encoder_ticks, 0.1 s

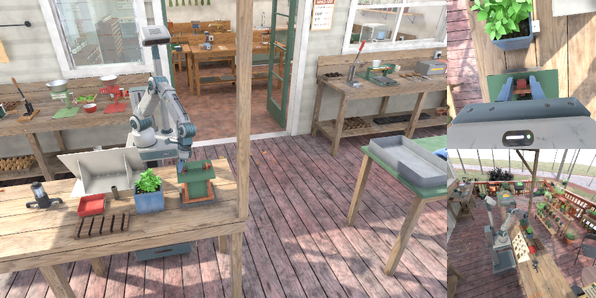R joints -40 36 -17 87 -5 66 119, 554 213 208, 0 -27 -96, -100 1 0, 34. Torso joints 593. Base. Camera 1790 224 1034, -85 16 -51, 20 98 -3
1588,2453,1855,3038,1993,2795,3402,34,593,0,0,2048

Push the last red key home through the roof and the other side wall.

1584,2440,1854,3011,1992,2835,3400,34,593,0,0,2048
